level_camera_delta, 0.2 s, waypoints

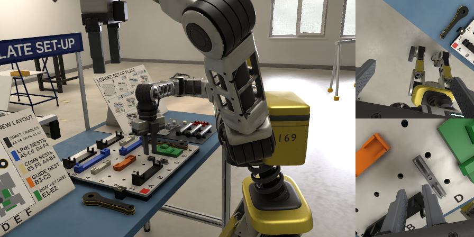R -115 463 1056, 0 100 0, 79 0 61, 23. L -143 90 649, 0 100 0, 6 0 100, 110. Base. Camera 1403, -1 31 95, 100 4 0

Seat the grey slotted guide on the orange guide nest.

R501509529500458500500 L500500500
